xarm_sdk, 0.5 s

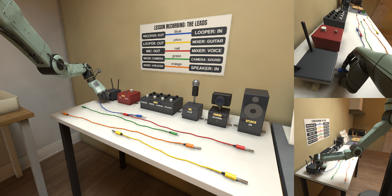R 737 42 22, 40 1 -92, -45 -87 -20, 1, tips 20 40 129, 25 66 131, 8 54 76, -14 52 67. Base. Camera -220 -632 375, 90 32 -30, 33 -94 -1
arm.set_servo_cartesian([736.6, 42.3, 21.8, -167.6, -20.4, -31.4])
arm.set_gripper_position(10)
arm.move_thumb(20.2, 39.7, 129.0)
arm.move_index(25.4, 66.2, 131.2)
arm.move_middle(8.0, 54.0, 75.7)
arm.move_ring(-13.5, 52.2, 67.3)
base.move(0.0, 0.0, 0.0)

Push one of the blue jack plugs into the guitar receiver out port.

arm.set_servo_cartesian([731.6, 43.9, 20.6, -167.6, -20.2, -31.6])
arm.set_gripper_position(66)
arm.move_thumb(20.9, 32.9, 129.2)
arm.move_index(25.3, 72.8, 131.3)
arm.move_middle(8.0, 53.7, 76.4)
arm.move_ring(-13.5, 52.2, 68.3)
